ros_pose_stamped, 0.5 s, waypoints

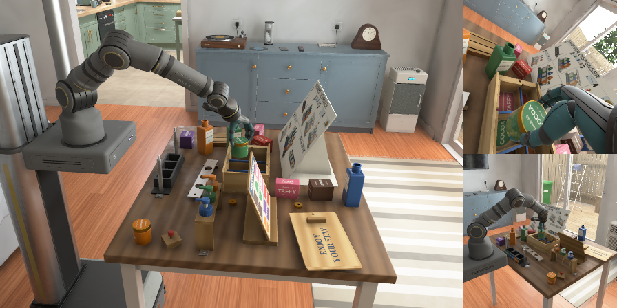R 584 72 150, 0 0 -100, 71 71 0, 55, tips 13 4 105, 18 72 106, 3 71 106. Base. Camera 666 -1124 692, -8 89 -44, 100 10 1
pose: {position: {x: 0.5844, y: 0.0724, z: 0.1500}, orientation: {x: -0.383, y: -0.924, z: 0.000, w: 0.000}}
gripper: {position: 0.0546}
thumb: {thumb_x: 0.0129, thumb_y: 0.0041, thumb_z: 0.1047}
index: {index_x: 0.0178, index_y: 0.0718, index_z: 0.1056}
middle: {middle_x: 0.0033, middle_y: 0.0708, middle_z: 0.1057}
base: {forward: 0.0000, left: 0.0000, turn_left: 0.000}

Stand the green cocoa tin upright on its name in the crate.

pose: {position: {x: 0.5817, y: 0.0697, z: 0.1167}, orientation: {x: -0.379, y: -0.925, z: 0.005, w: -0.003}}
gripper: {position: 0.0394}
thumb: {thumb_x: 0.0130, thumb_y: 0.0113, thumb_z: 0.1047}
index: {index_x: 0.0176, index_y: 0.0667, index_z: 0.1056}
middle: {middle_x: 0.0034, middle_y: 0.0684, middle_z: 0.1055}
base: {forward: -0.0001, left: 0.0002, turn_left: 0.000}
